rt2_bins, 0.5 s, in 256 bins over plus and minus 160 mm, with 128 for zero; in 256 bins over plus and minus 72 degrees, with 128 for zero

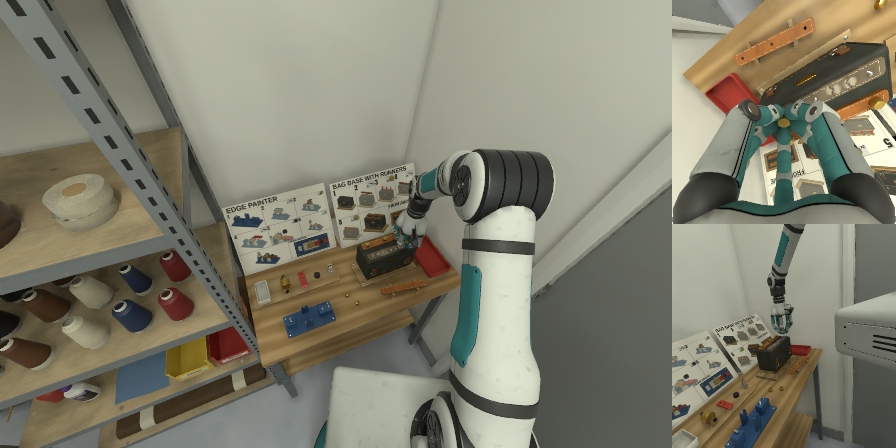R 637 12 197, 0 0 -100, 84 54 0, 14, tips 0 -15 146, 14 -4 146, 9 12 146, -9 12 146, -15 -4 146. Base. Camera 22 196 953, 66 8 -75, 12 -99 0

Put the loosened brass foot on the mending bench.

0 54 175 129 128 128 123 255 128 128 128 128 128 128 128 128 128 128 128 128 128 128 127 128 128 128
